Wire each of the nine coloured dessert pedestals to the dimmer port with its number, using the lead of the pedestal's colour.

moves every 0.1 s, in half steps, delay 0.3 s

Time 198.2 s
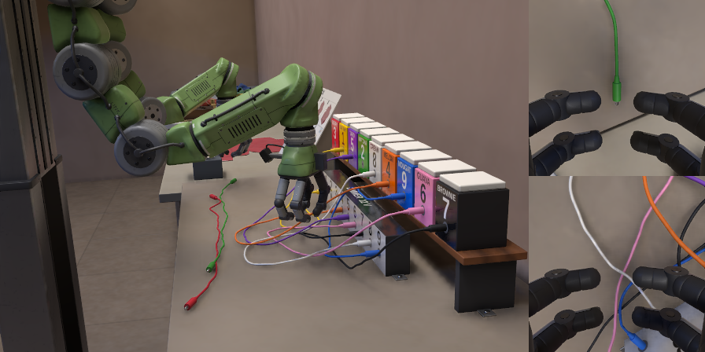C514 R513590513501600500560499580023t518481631i518520630m482520630r482480631e438552514 L471592677500600500407500537024t518520631i518480630m482481631r482519631e418549624

R447502500500538500500
R447502500501538502500
R447502500501538502500
R449504499500538500500
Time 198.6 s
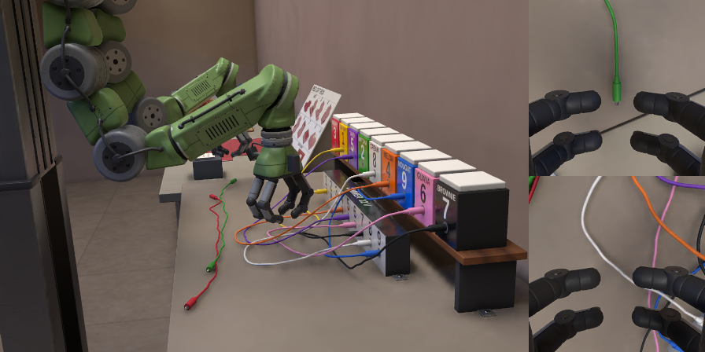C514 R502590513501600500580500559023t518481631i518520630m482520630r482480631e427554514 L471592677500600500407500537024t518520631i518480630m482481631r482519631e418549624

R449504499500538500500
R447502500500538500500
R448502502501538502500
R448502502501538502500
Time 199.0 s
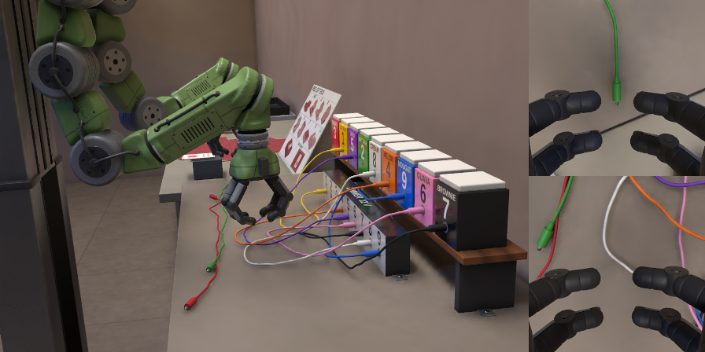C514 R491591513501600500594499534023t518481631i518520630m482520630r482480631e417555514 L471592677500600500407500537024t518520631i518480630m482481631r482519631e418549624

R447502500498538501500
R449502499498538501500
R450502500500536500500
R460502500501528502500
